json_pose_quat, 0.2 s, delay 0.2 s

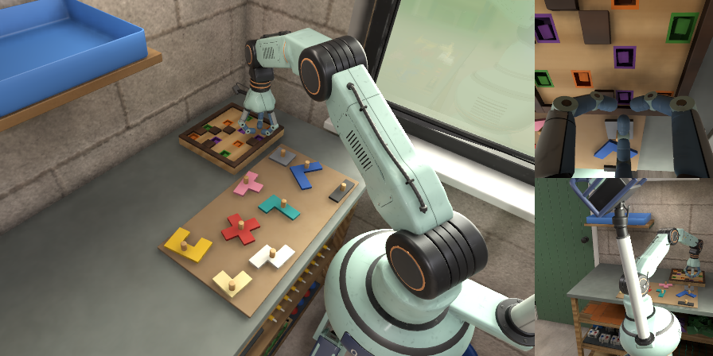R -371 -547 53, 4 5 -100, -82 57 0, 21, tips 0 -19 133, 16 9 132, -16 9 132. Base. Camera 430 -88 737, -64 -33 -69, -51 86 7
{"arm": {"position": [-0.371, -0.547, 0.053], "rotation": [0.029, -0.462, 0.886, 0.013], "gripper": 0.021, "thumb": [0.000, -0.019, 0.133], "index": [0.016, 0.009, 0.132], "middle": [-0.016, 0.009, 0.132]}, "base": [0.000, 0.000, 0.000]}

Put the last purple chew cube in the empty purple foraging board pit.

{"arm": {"position": [-0.372, -0.547, 0.058], "gripper": 0.023, "thumb": [0.000, -0.022, 0.136], "index": [0.019, 0.011, 0.135], "middle": [-0.019, 0.011, 0.135]}}
